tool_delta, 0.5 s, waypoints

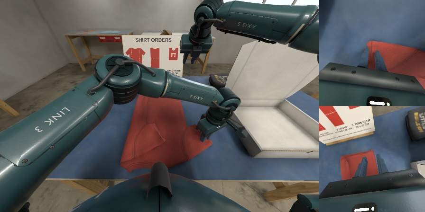R 138 176 518, 0 83 56, 100 0 0, 28. L 199 411 251, 0 100 0, -89 0 -45, 19. Base. Head 0 42. Camera 425, 0 67 74, 100 0 0

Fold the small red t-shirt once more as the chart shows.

R500500500500500500500 L500506502500500500487 B500500500
